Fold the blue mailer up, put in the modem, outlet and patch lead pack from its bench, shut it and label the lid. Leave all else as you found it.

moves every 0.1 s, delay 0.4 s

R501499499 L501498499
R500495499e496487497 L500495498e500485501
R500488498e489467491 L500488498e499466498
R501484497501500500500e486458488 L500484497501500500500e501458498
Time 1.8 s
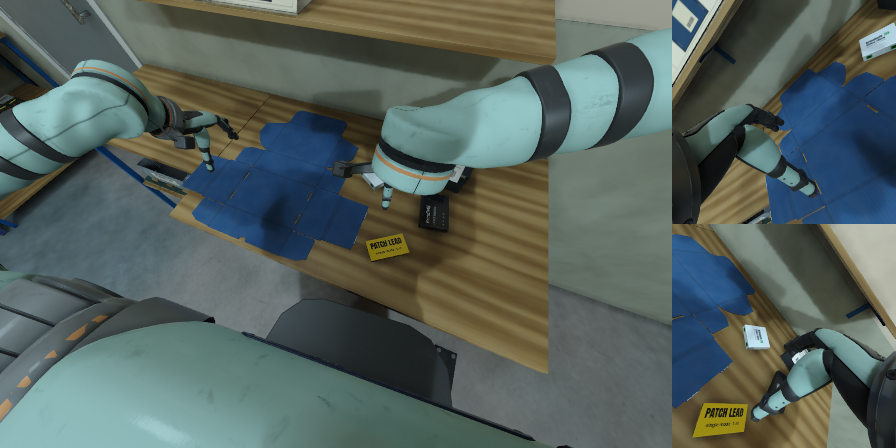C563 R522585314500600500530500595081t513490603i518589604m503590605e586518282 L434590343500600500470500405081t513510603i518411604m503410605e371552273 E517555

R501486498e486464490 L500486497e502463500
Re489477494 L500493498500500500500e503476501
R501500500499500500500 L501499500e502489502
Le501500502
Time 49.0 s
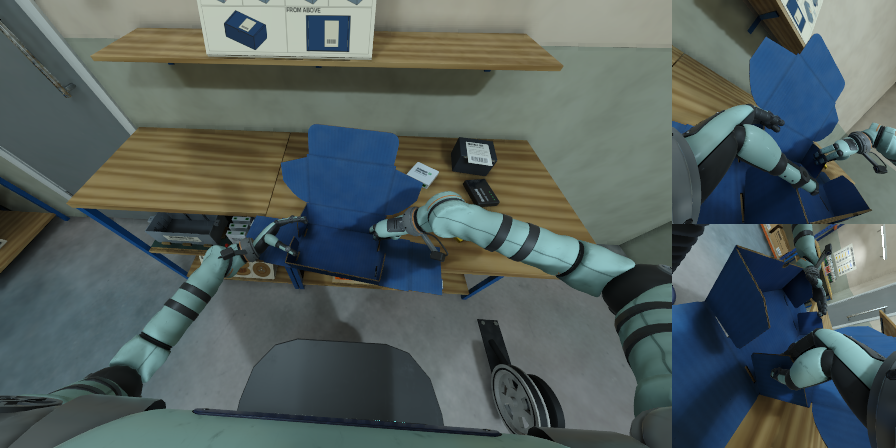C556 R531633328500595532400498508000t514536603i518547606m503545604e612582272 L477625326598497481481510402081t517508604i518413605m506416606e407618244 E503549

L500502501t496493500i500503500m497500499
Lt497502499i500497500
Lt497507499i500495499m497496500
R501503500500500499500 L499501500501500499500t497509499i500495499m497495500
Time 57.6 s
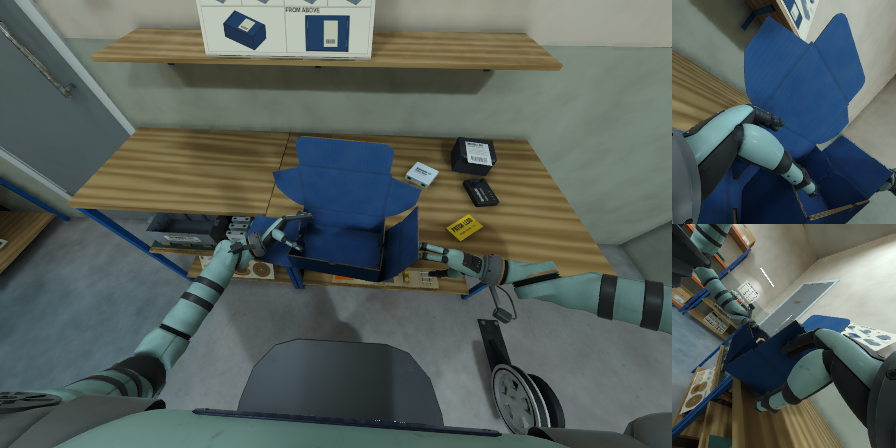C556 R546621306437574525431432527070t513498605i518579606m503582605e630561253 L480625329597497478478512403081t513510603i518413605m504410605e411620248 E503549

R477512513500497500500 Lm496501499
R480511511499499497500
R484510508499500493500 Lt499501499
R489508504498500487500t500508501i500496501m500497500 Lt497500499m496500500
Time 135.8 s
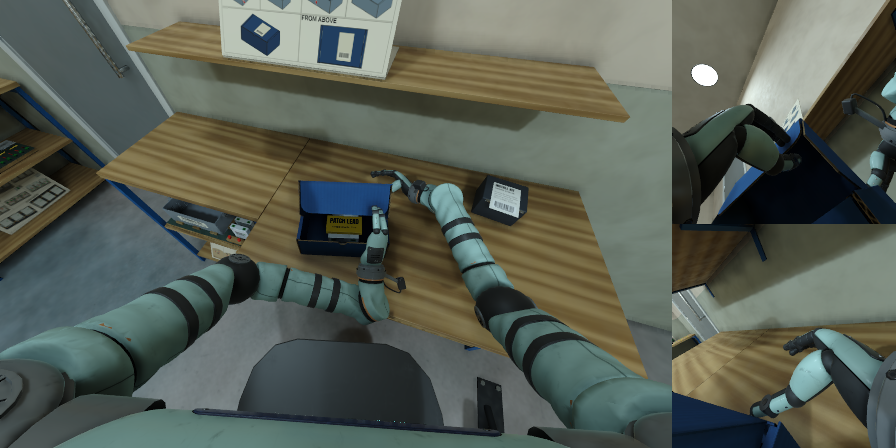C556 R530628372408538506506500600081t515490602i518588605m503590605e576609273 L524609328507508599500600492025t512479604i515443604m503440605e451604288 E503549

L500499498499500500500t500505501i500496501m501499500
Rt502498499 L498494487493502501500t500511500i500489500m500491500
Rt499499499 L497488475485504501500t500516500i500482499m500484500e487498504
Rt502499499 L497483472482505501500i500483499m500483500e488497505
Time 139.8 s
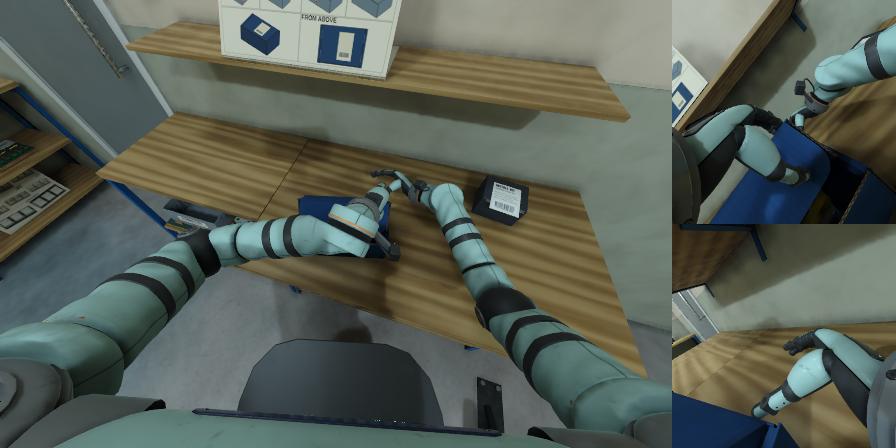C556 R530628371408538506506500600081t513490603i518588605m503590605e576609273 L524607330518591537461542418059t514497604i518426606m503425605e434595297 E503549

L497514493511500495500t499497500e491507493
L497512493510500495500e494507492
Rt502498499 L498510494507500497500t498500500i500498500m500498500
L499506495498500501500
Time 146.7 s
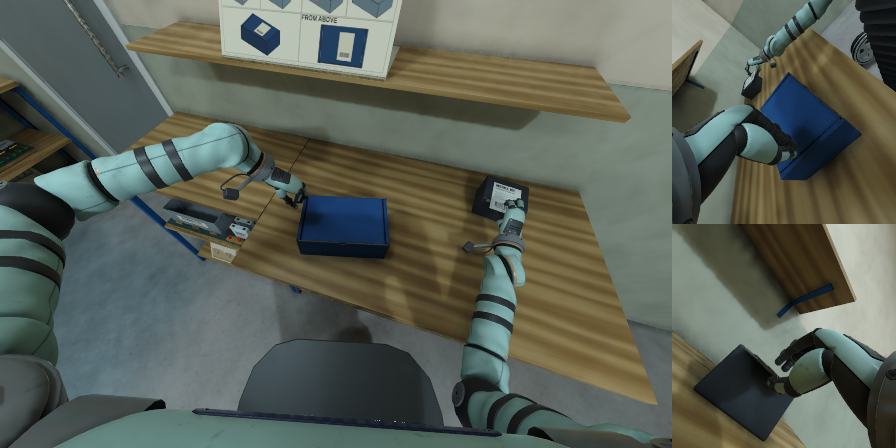C556 R619627346542550576524413544016t513525605i518553606m504554605e562626237 L474612341501600509400500504000t512467605i518460605m503459605e394561295 E503549

Rt499505500i500494500m500495500
Rt499505500m500495500
Rt500503499i500496498m500499499
Rt501508496i499494497m500499498
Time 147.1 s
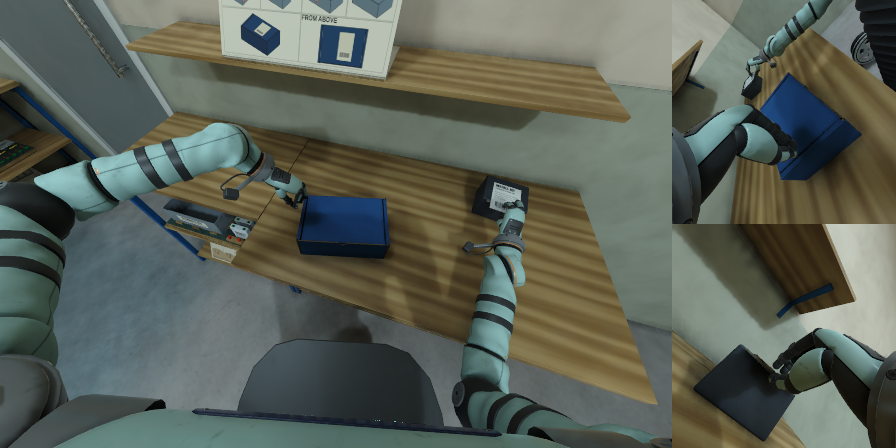C556 R619627346542550576524413544005t513529605i518546606m504547605e562626237 L474612341501600509400500504000t512467605i518460605m503459605e394561295 E503549

Rt501514494i499491496m500497497
Rt502514494
hold
hold
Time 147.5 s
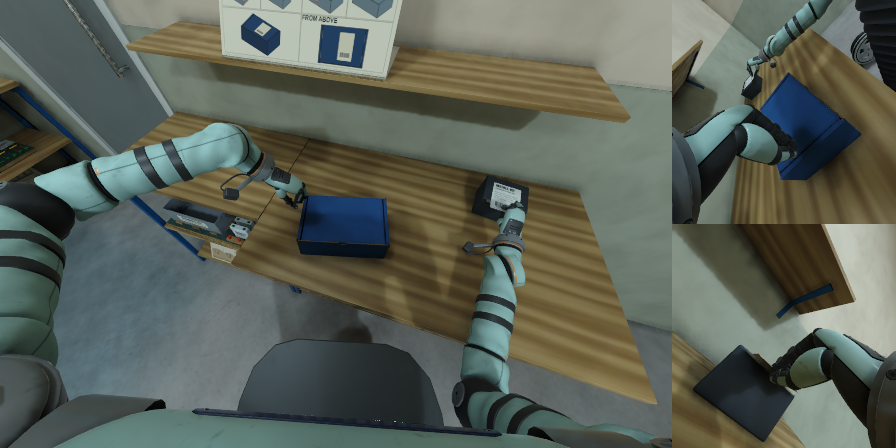C556 R619627346542550576524413543000t513531605i518543606m503544605e562626237 L474612341501600509400500504000t512467605i518460605m503459605e394561295 E503549

R500486498
R500471498
R499459498t501512496
R497453499
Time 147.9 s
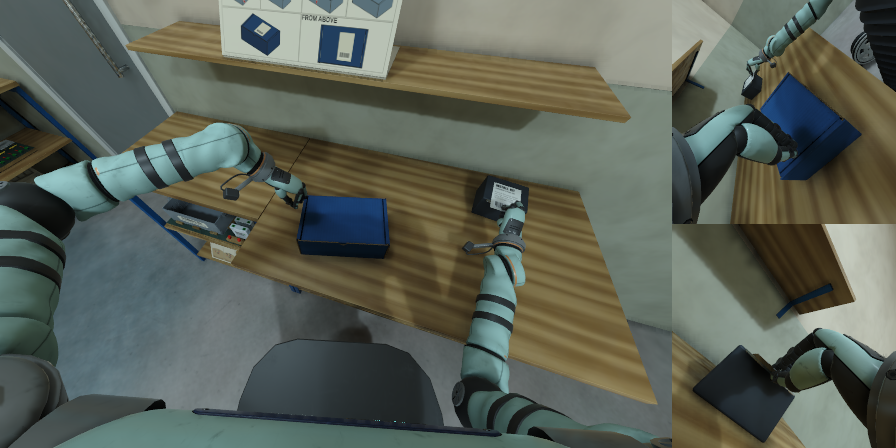C556 R619627346542549576524413543000t513533604i518542605m503543604e562626237 L474612341501600509400500504000t512467605i518460605m503459605e394561295 E503549

R485460498500498500500
R471472496500496500500
R460484495500495500500
R452492494501494500500
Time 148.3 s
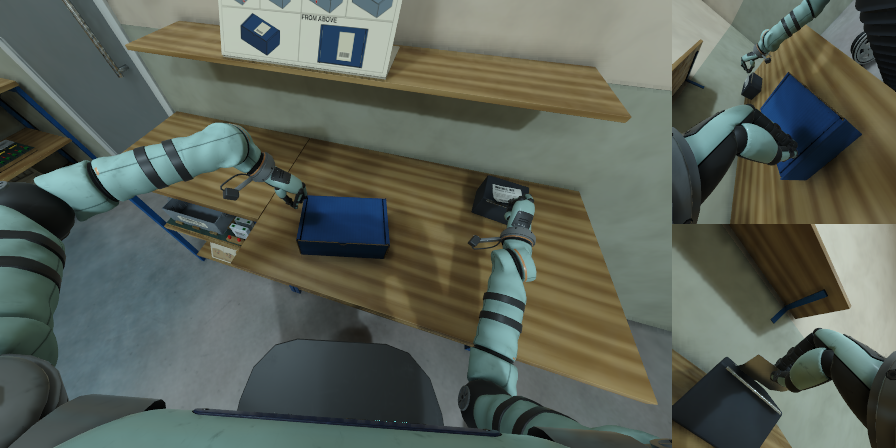C556 R619614345542550576524413544000t513533604i518540605m503544604e567625236 L474612341501600509400500504000t512467605i518459605m503459605e394561295 E503549

R450495494501494500500e481502488
R450496494500494500500e489501487
R450496495500494500500e492500487
R450496495500493500500e494500489
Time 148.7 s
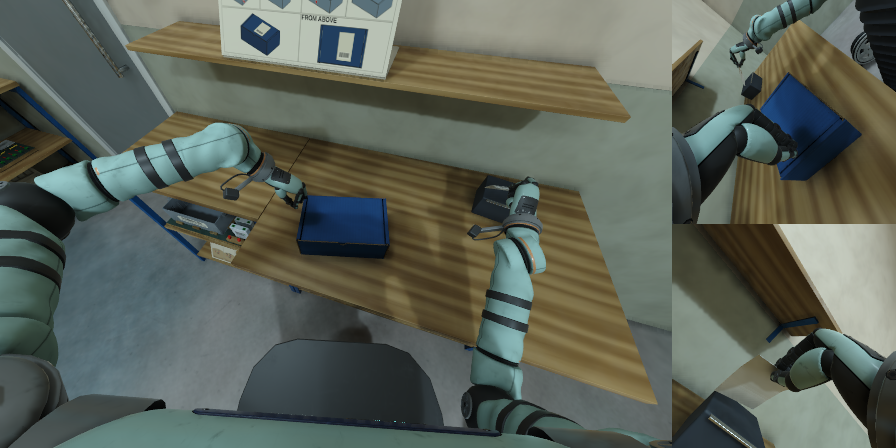C556 R605604344538550578522414545000t512533604i518540605m503544604e561626233 L474612341501600509400500504000t512467605i518459605m503459605e394561295 E503549

R450496494500493500500e497500490
R450496494501493500500e500501492
R450497494501493500500e502500495
R450497495500493500500e505500499
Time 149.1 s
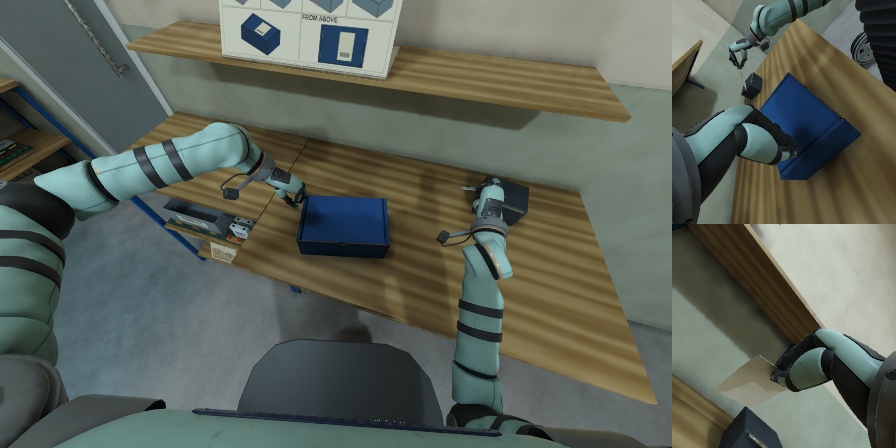C556 R582602342531550581518413547000t512533604i518540605m503544604e556626227 L474612341501600509400500504000t512467605i518459605m503459605e394561295 E503549

R450496495500493500500e507500504
R449496494500494500500e509501508
R449497494500494500500e510500513
R450497494500493500500e510500517 Li500501500
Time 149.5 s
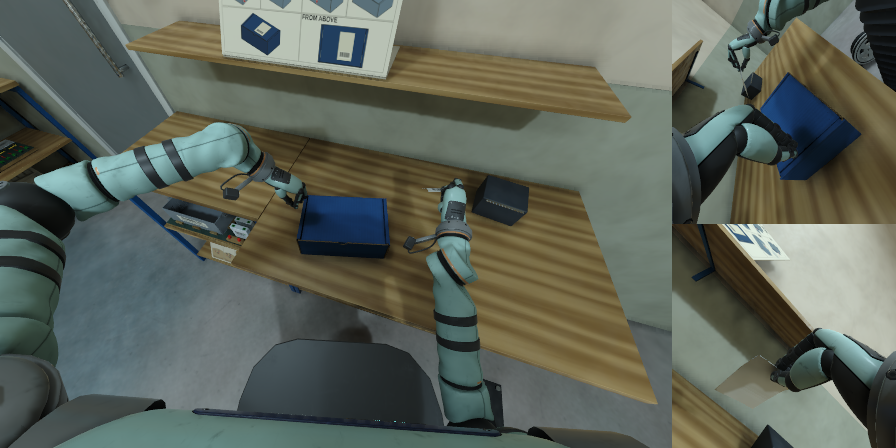C556 R560600340524550584513413548000t512533604i518540605m503544604e556626224 L474612341501600509400500504000t512467605i518459605m503459605e394561295 E503549

R451497494500493500500e509499521
R450499493500493500500t503512495e506498524
R450499492500493500500e503497526 Lt501496498
R454500493499494500500e501496527
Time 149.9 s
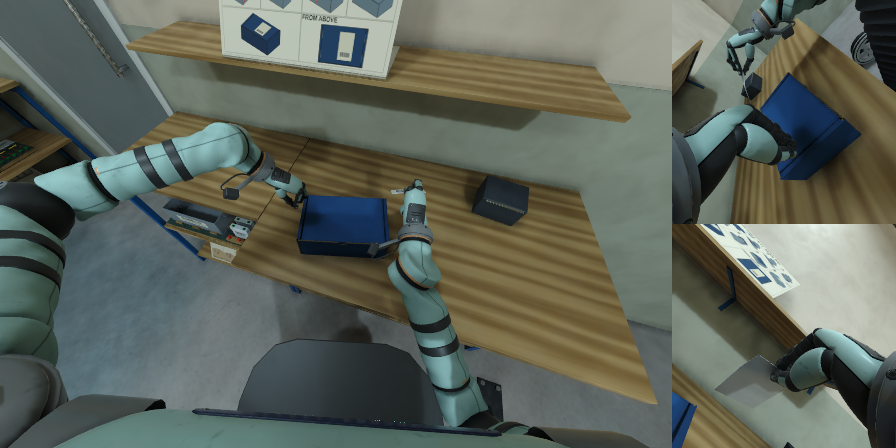C556 R537599338516550585509413549000t512533604i518540605m503544604e559626229 L474612341501600509400500504000t512467605i518459605m503459605e394561295 E503549

R472500495499496500500e500497518
Li499503499
hold
Lt501496500
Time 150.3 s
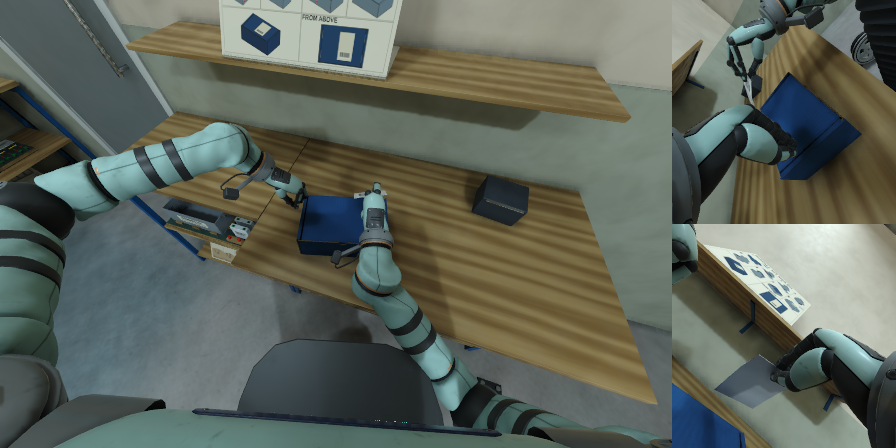C556 R514599336508550586504413549000t513533604i518540605m503544604e560625240 L474612341501600509400500504000t512466604i518458605m503459605e394561295 E503549

Lt501495499
Lt501496499
R501499500 Li500502499
R502499500
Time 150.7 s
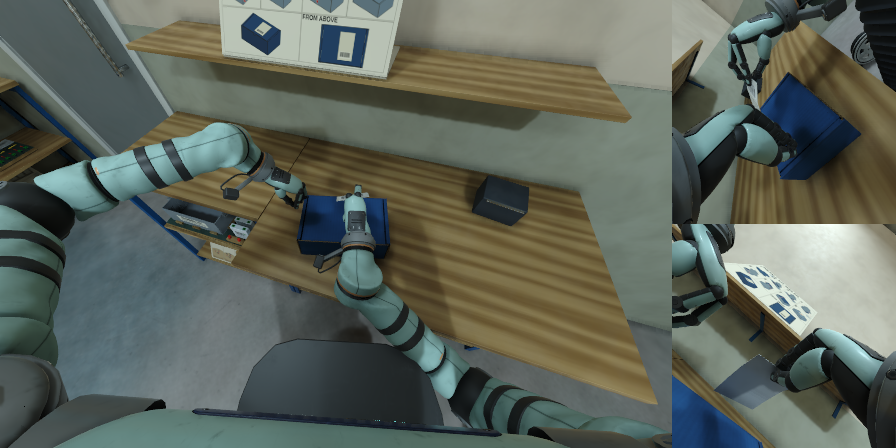C556 R510599335506550586503413550000t513533604i518540605m503544604e560625241 L474612341501600509400500504000t512466604i518458605m503459605e394561295 E503549

R502499499
hold
Lt501496499
hold
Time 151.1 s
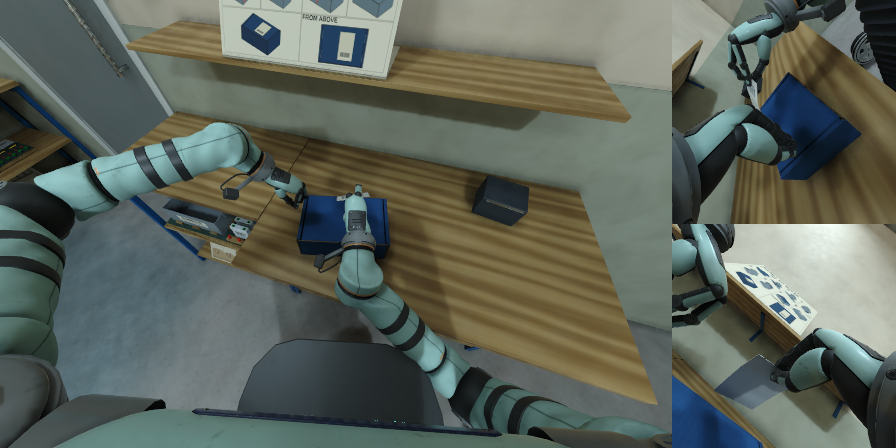C556 R510599335506550586503414550000t513533604i518540605m503544604e560625241 L474612341501600509400500504000t512466604i518459605m503459605e394561295 E503549

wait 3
R501503500501503504500 Li500499500
R501507501501506508500 Lt500497499
R500508501501506509500
R500509501501506508500
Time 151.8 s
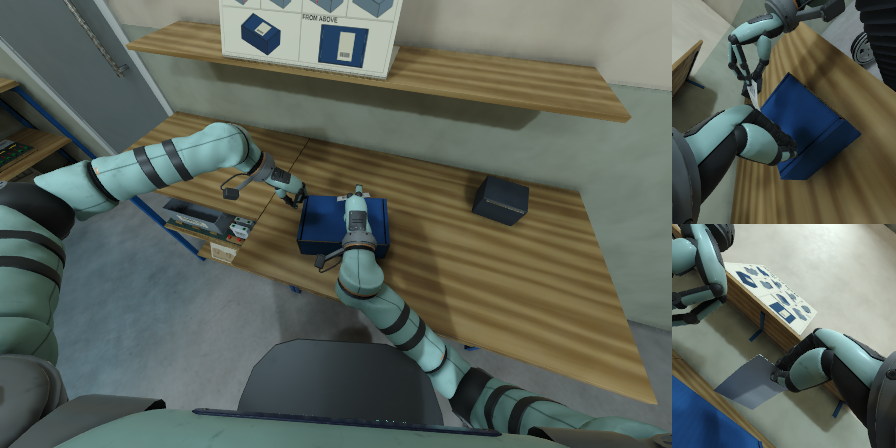C556 R510600335506550586503414550000t513533604i518540605m503544604e560625241 L474612341501600509400500504000t512467605i518460605m503459605e394561295 E503549

R501509501500504505500
R501509499 Lt501496499
R501511493
R501513489 L504499500t501496498
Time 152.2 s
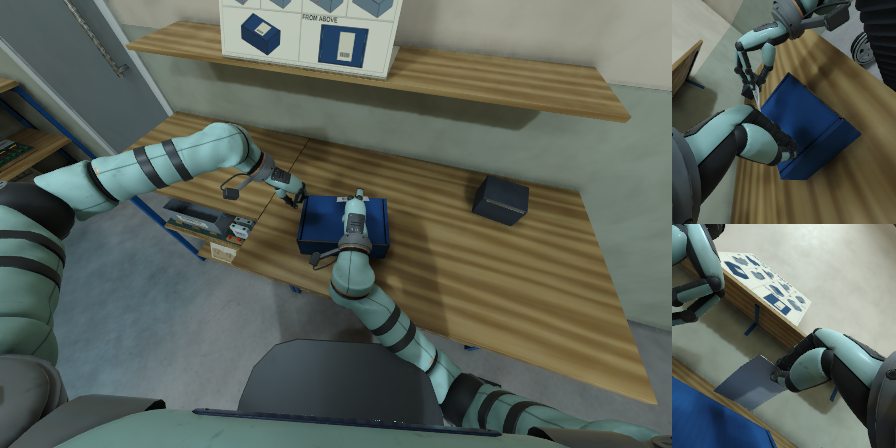C556 R510604336508550586519414548000t513533603i518540605m503544604e555625238 L474612341501600509400500504000t511467605i518460605m503459605e394561295 E503549

R500515487501500500500 L519501501
R500518487502500500500 L536503503
R501520489502500500500 L544503505i501499500
R501519491502501500500 L545503505
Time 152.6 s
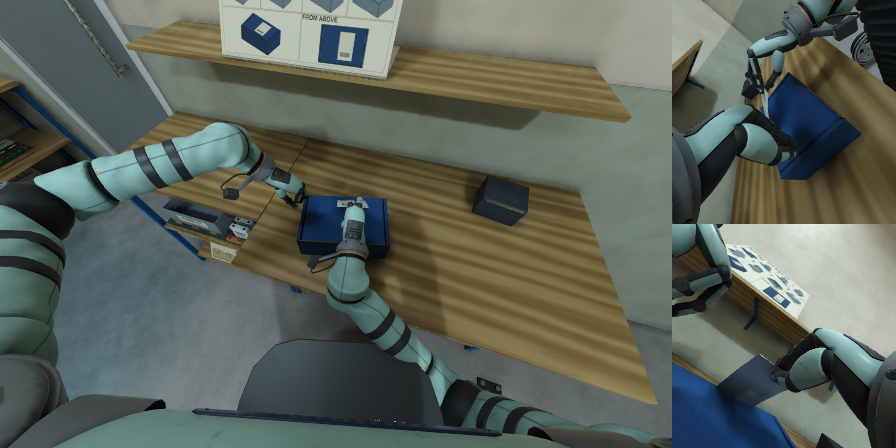C556 R510610333508550586520414548000t513533603i518540605m503544604e555626235 L476612341501600509400500504000t512467604i518460605m503459605e395562296 E503549

R501511494 L544503504t500497499
L543505503i500499500
L539512502
L533519500
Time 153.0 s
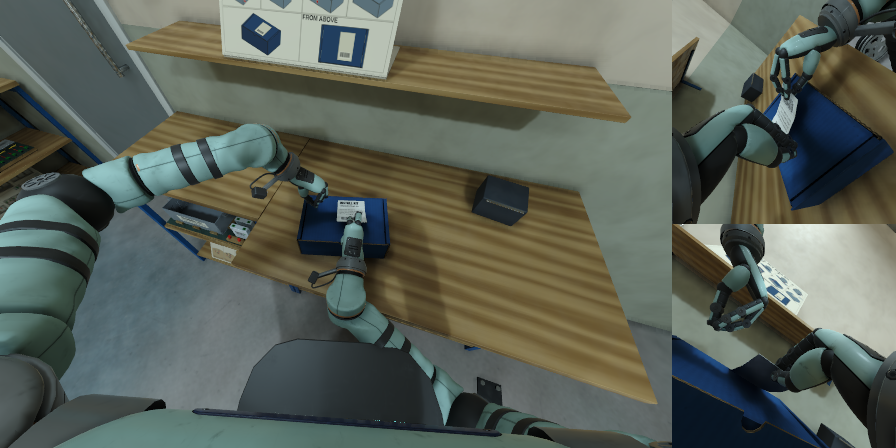C556 R510619329509547588520413545000t513533603i518540605m503544604e556626230 L494614343500600508400500504000t512467604i518460605m503459605e407564303 E503549

L520517499
L507511499
L500508499
Rt502510497i499496498m500498499 L499507498
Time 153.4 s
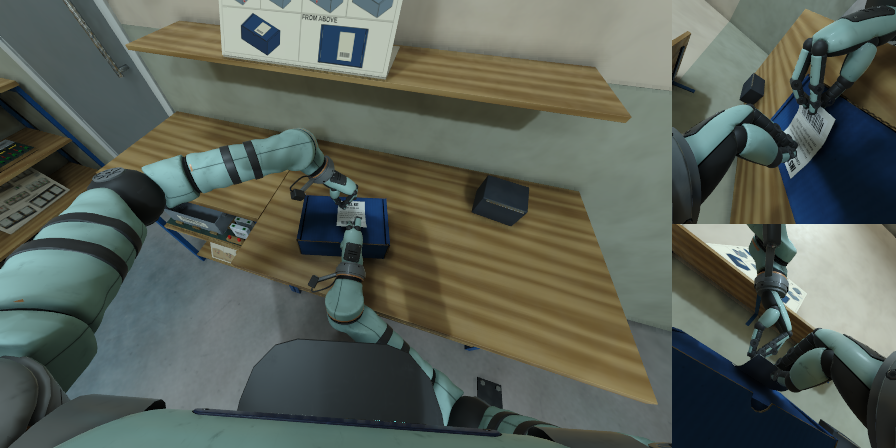C556 R510619329509547588520413545000t513533603i518540605m503544604e557626230 L508620344500600508400500504000t511467604i518460605m503459605e422569308 E503549

Rt501503499i500499500m500499500 L499507498
Rt500500499i500501500m500501500 L499506499
Rt500500499i500502501m500502500 Lt502490497i500502499m500502499
R500498499t500500499i500503501m500503500 Lt503483493i499507496m501505497
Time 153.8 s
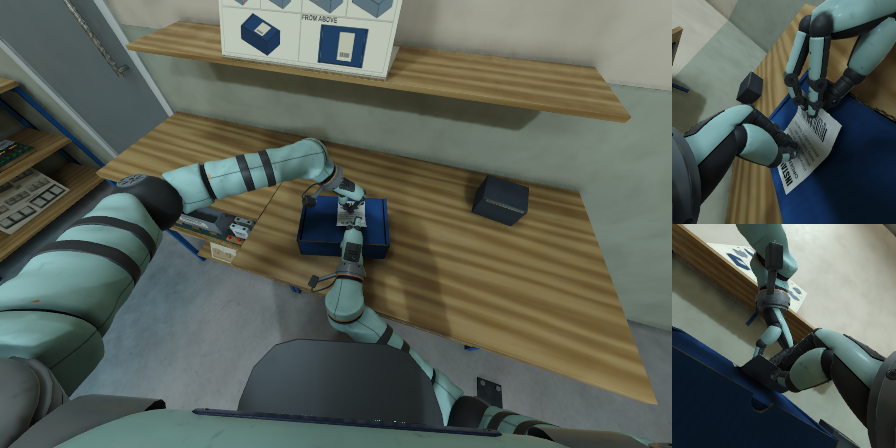C556 R510619329509547588520413545000t513533604i518540605m503544604e557626230 L510623344501600509400501504000t511467604i518461604m503459605e424571308 E503549

Rt500500499i500504501m500503500 Lt503481492i499509496
Rt500496500i500508501m500506500 Li498508496
Rt500489500i500517501m500511501 Lt504482493
Rt500485500i500518500m500512501
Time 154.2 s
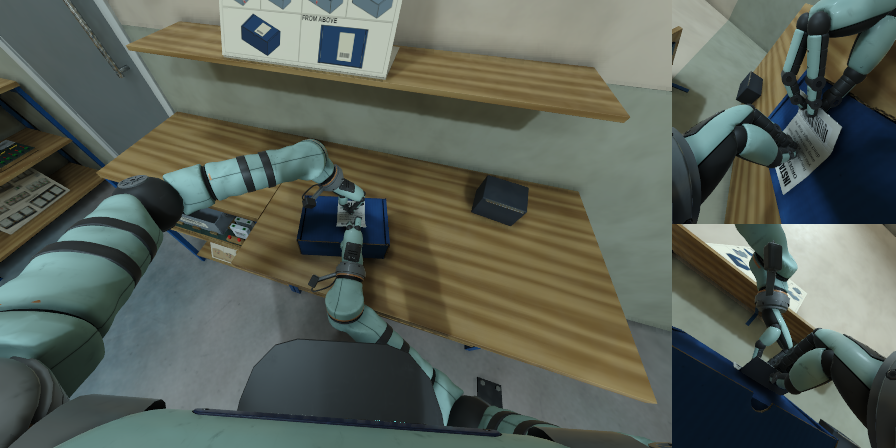C556 R510619329509547588520413545002t513529604i517541605m503546604e557626231 L510623345501600509400501504000t511466604i518462604m504460605e424571308 E503549

Rt500485500i501515500
Rt501489500i500507499 Li499506497
Ri500502499
hold
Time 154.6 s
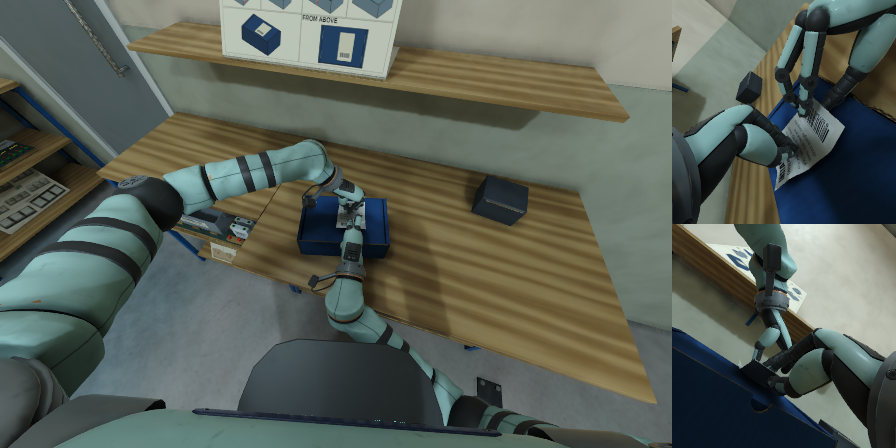C556 R510619329509547588520413545027t512517604i517556606m503557605e557626231 L510624345501600509400500504000t509464603i517465603m504459605e424571308 E503549

Rt502498500 Li498504498
Rt502499500
Rt501500500
Rt500501500 Li499505497
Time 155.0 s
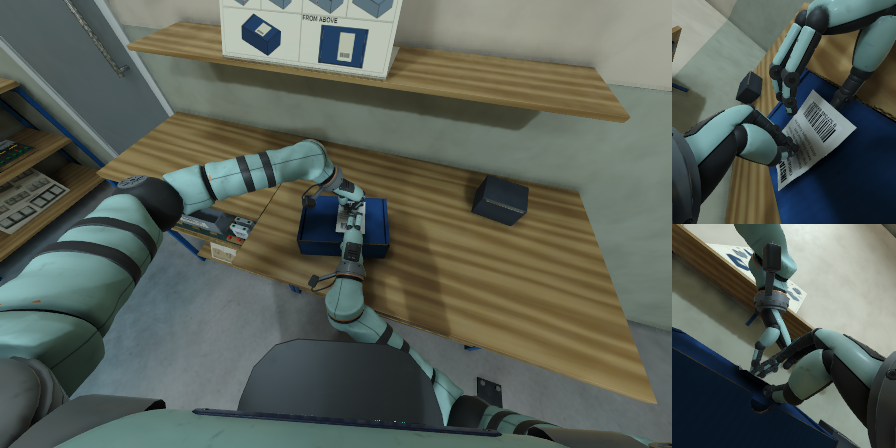C556 R510619329509547588520413545036t512512604i517560605m503560605e557626231 L510624345501600509400500504000t510464603i519466602m505459605e424571308 E503549

R501498498t500502500
R501495489t500502501e505500495
R501491481500499500500t499504501
R506487484496496499500t499505500
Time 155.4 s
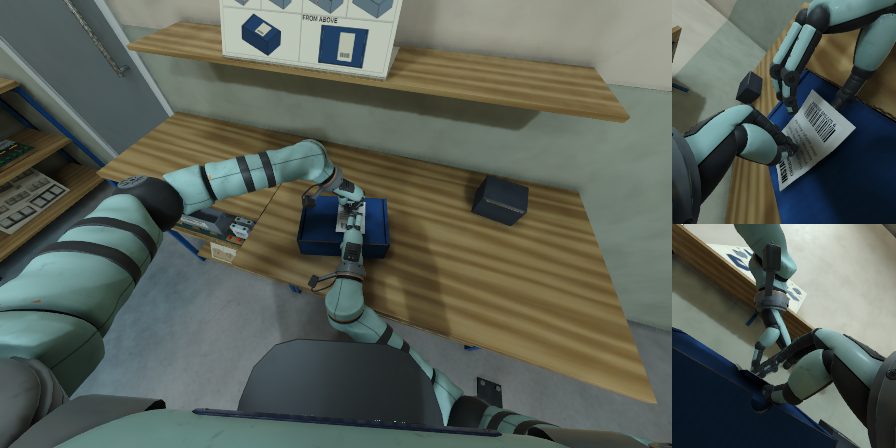C556 R510619329509547588520413545036t513512604i517560605m503560605e557626231 L510624345501600509400500504000t510463603i517465603m504459605e424571308 E503549

R510486491491492497500
R511489499489490496500t500503500
R510494504487488495500
R509497507487488495500
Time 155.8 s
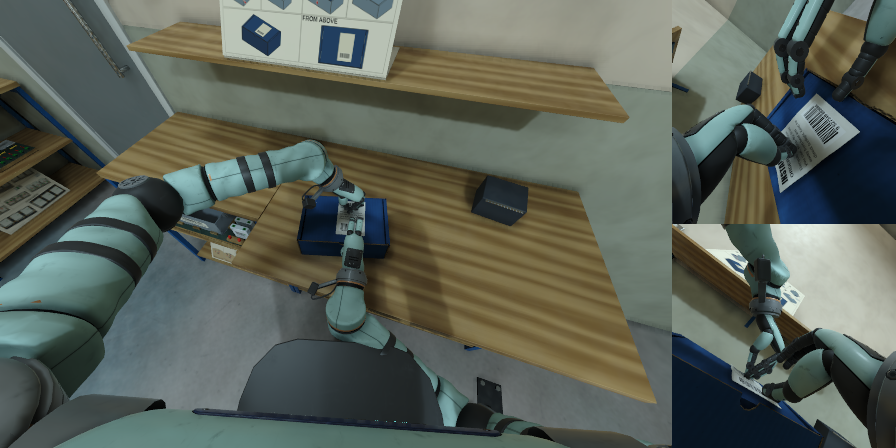C556 R511615323506551586517415550031t513516604i517560605m503560605e560627227 L510624345501600509400501504000t509464603i516465603m504459605e424572308 E503549

R509497507487488496500e522497518
R509497506486487496500 Lt506483493
R508497506486487495500
R508498507486488495500
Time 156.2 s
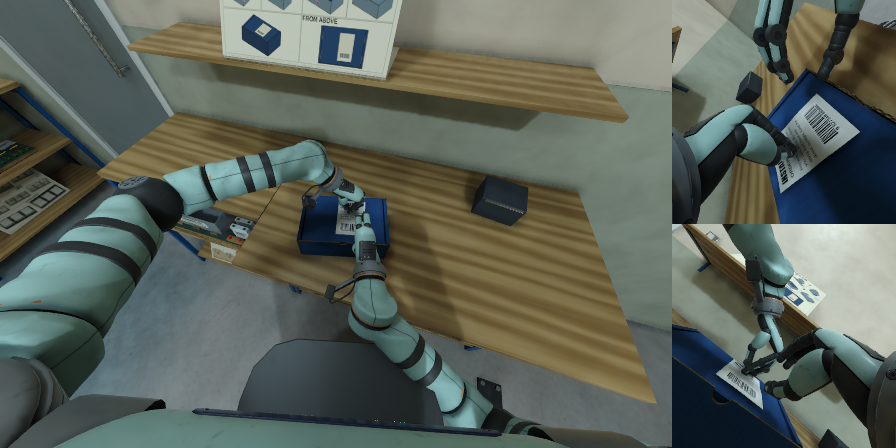C556 R514613324497565576503424565029t513518605i517560605m503560605e568626228 L510624345501600509400500503000t509464603i516465603m504459605e424572308 E503549

R508498507486488496500
R508498507486487496500
R508497507486487495500
R508498507485487495500e521482533
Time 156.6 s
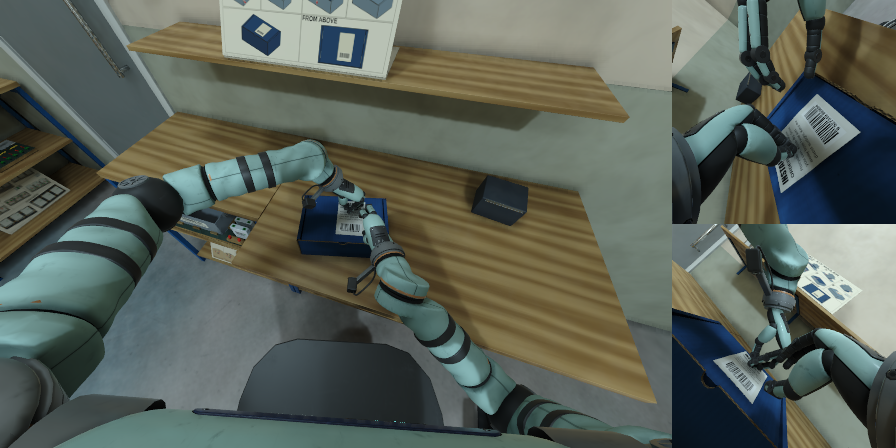C556 R518613327488581557482442579029t513518605i517560605m503560605e577623238 L510624345501600509400500503000t509464603i516465603m504459605e424571308 E503549

R507498506486488496500e520481531
R504498503492493498500
hold
R500498500499500500500
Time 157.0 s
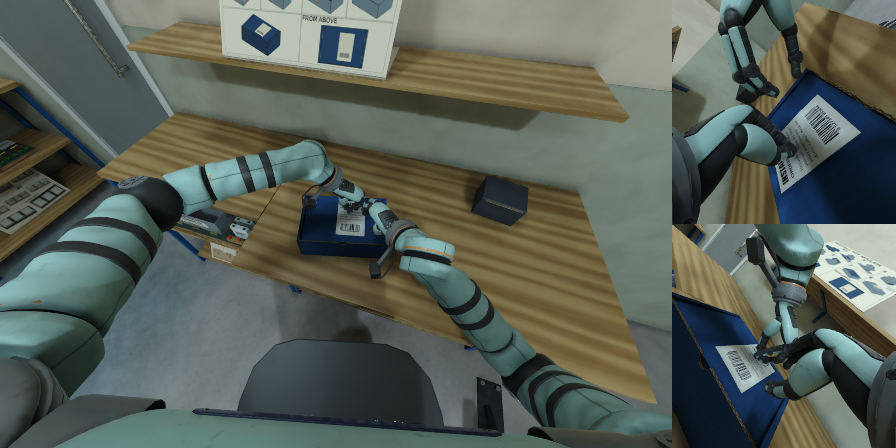C556 R521613329486591539464459584029t513518605i517560605m503560605e587617251 L510624345501600509400500503000t509464603i516465603m504459605e424571308 E503549

hold
hold
hold
hold
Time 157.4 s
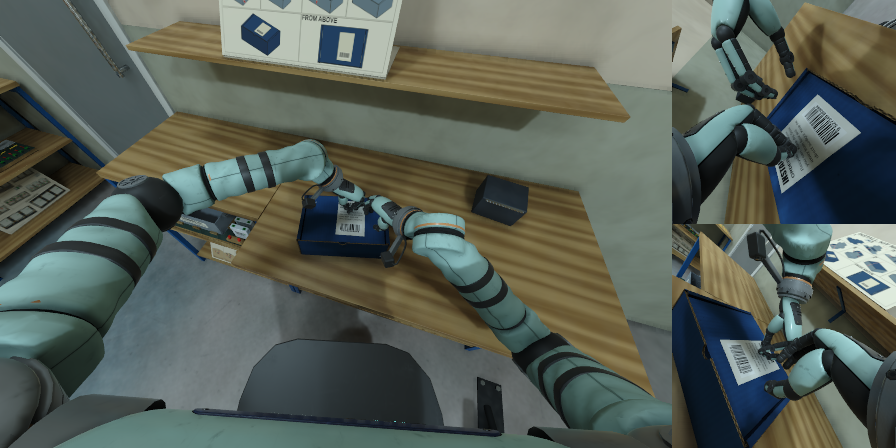C556 R522613330486594531458466584029t513518605i517560605m503560605e589614256 L510624345501600509400500504000t508464603i516465603m504459605e424571308 E503549

hold
R500500500
hold
hold
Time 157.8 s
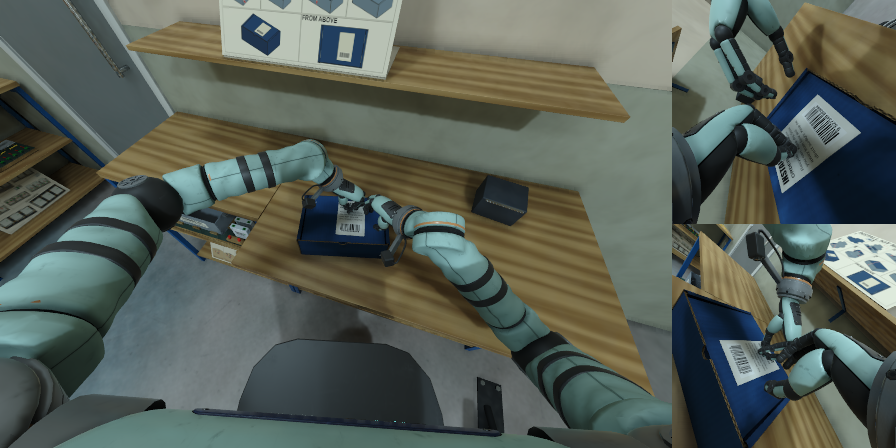C556 R522613330486594531459466584029t513518605i517560605m503560605e589614256 L510624345501600509400500504000t508464603i516465603m504459605e424571308 E503549

hold
L493486498499498500500t506487495i501503498m500503498
L485470497499495499500t505503500i501490502m499490501
L471471495500490497500t504523502i500471504m499477501
R498498498500501500500t500503500i500498500m500497500 L458481492499486495500t504531502i501467503m499474500
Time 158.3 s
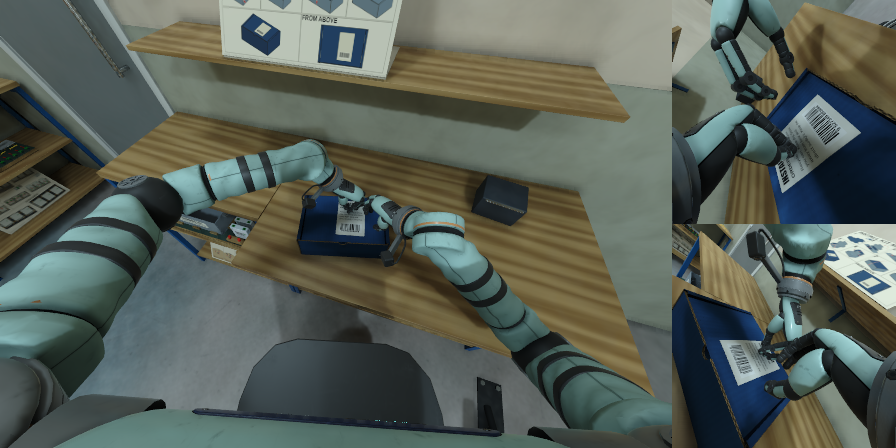C556 R522613330485594531459466584029t513518605i517560605m503560605e589614256 L510624345501600509400500504000t508464603i516465603m504459605e424571308 E503549

R493500502496506499500t500505500i500496500m500495500 L452487490499485495500i501475501m500482499
R489502507492511498500t500505500i500496500 L451488491499484495500i501486499m500490499
R488502510491514498500t500501500i500498500m500499500 L451489492498484495500
R488502510491515498500t500504499i500498500m500499500 L451489492498484495500
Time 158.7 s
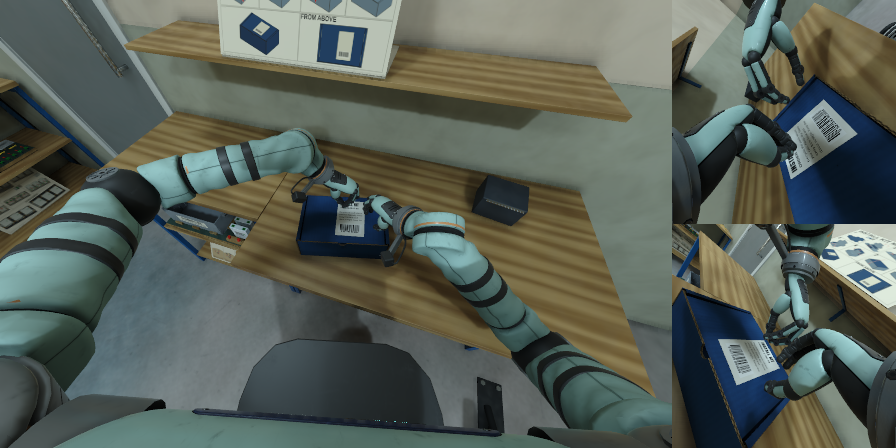C556 R522613329485594531459466585029t513518605i517560605m503560605e588614255 L501614343503600509400503492015t511473604i517448606m504443606e409565304 E503549

R488502509491514498500t500501500e468497519 L452489492499484495500
R489501508491514497500t500503499e475492522 L453489491499484496500
R490502509491515497500t500508498i500495499m500497499e476490522 L454489491499484496500
R489503509491514498500t500501500i500499500m500499500e477489520 L457490492499485496500
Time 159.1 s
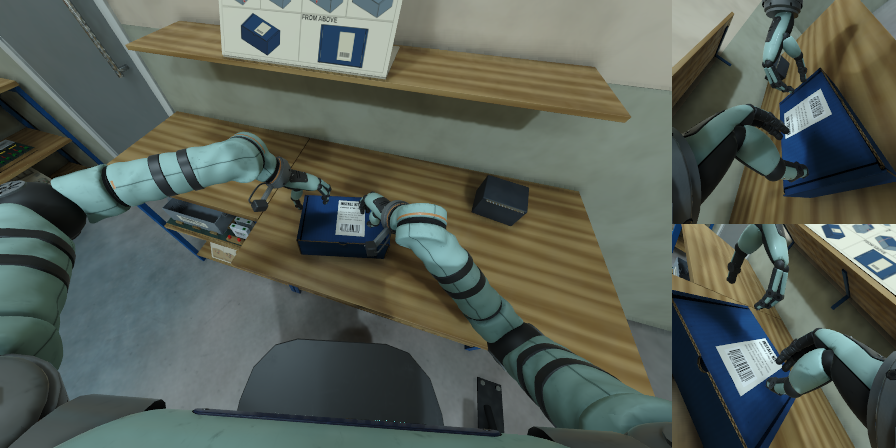C556 R518614333491597522473477594021t513523605i517556605m503556605e574616262 L480609340508599509406511468052t513493605i518429606m504429605e389561291 E503549

R490509507492512498500t500504499i500497499m500498499e483490516 L474494495499491497500
R493516506494510498500t500496501i500502500m500501500e492492512
R497516504496506500500i500502501e502494508
R500512501t500493501i500505501m500504501e508496505
